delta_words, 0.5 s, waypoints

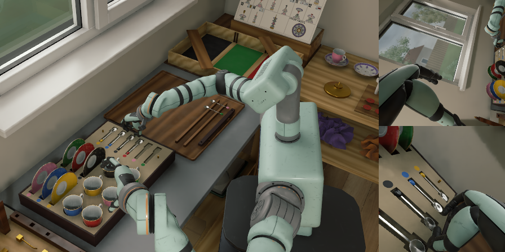R -135 1197 1371, 0 100 0, -84 0 54, 14, tips 14 20 90, 14 58 91, 6 37 62. L -124 808 741, -54 77 34, 18 50 -84, 81, tips 13 10 103, 18 -89 104, 3 -90 105. Camera 1259, 4 64 77, 100 -7 0

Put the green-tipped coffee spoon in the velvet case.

R right 50 up 20 away 80 tipnear 1 ccw 19 close 5t500503500i500499501m500500501 L right 1 tipaway 0t500500500i500500500m500500500
